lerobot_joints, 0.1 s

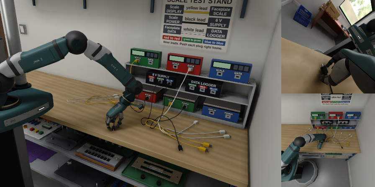R joints -46 58 77 83 167, 390 336 16, -12 7 -99, -55 -84 0, 18, tips 15 24 124, 15 70 125, 6 44 74. Torso joints 638. Base. Camera 898 -455 584, -39 84 -37, 90 44 5
{"j1.pos": -46.3, "j2.pos": 58.2, "j3.pos": 76.8, "j4.pos": 83.0, "j5.pos": 166.7, "grip.pos": 19, "thumb_x.pos": 15.1, "thumb_y.pos": 23.6, "thumb_z.pos": 123.9, "index_x.pos": 15.5, "index_y.pos": 70.4, "index_z.pos": 125.5, "middle_x.pos": 6.4, "middle_y.pos": 43.7, "middle_z.pos": 74.2, "t1.pos": 637.9, "forward.pos": 0.0, "left.pos": 0.0, "turn_left.pos": 0.0}

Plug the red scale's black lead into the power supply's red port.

{"j1.pos": -46.4, "j2.pos": 58.5, "j3.pos": 76.7, "j4.pos": 82.7, "j5.pos": 166.7, "grip.pos": 19, "thumb_x.pos": 15.3, "thumb_y.pos": 24.2, "thumb_z.pos": 124.0, "index_x.pos": 15.4, "index_y.pos": 70.2, "index_z.pos": 125.4, "middle_x.pos": 6.3, "middle_y.pos": 43.9, "middle_z.pos": 73.9, "t1.pos": 637.8, "forward.pos": 0.0, "left.pos": 0.0, "turn_left.pos": 0.0}
